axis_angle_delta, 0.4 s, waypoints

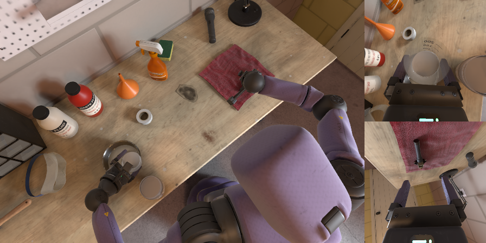R 460 -179 140, 49 -31 -81, 75 63 21, 68. L 278 332 136, 60 -53 -60, -80 -42 -44, 66. Camera 94 168 895, 34 -6 -94, -28 -96 -4

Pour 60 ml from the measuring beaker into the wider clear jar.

right position: 0.0 0.0 0.0; rotation: 0.27 -0.47 -0.84 0.1
left position: -2.9 0.2 0.9; rotation: 0.48 -0.88 0.00 16.8; gripper: 6.3
